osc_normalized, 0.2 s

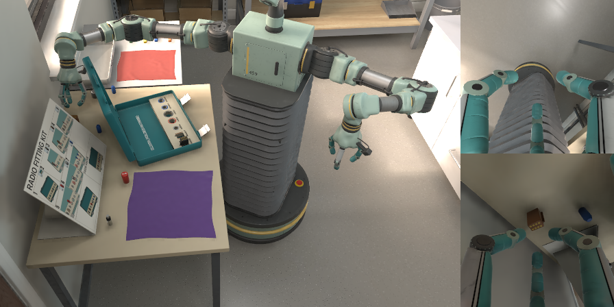R 439 -708 103, 35 11 -93, 45 85 27, 39, tips 0 -28 146, 24 14 147, -24 14 146. L 354 385 174, 0 0 -100, 100 -10 0, 64, tips 0 40 147, 34 -20 147, -34 -20 147. Base. Camera 1424 418 1259, -63 -26 -73, -40 92 2

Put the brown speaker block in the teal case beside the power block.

[0.023, 0.006, -0.066, 0.011, -0.004, -0.015, 0.45, 0.000, 0.000, 0.000, 0.000, 0.000, 0.000, 0.000, 0.000, 0.000, 0.000, 0.000, 0.000, 0.000, 0.000, 0.000, 0.09, 0.000, 0.000, 0.000, 0.000, 0.000, 0.000, 0.000, 0.000, 0.000, 0.000, 0.000, 0.000]
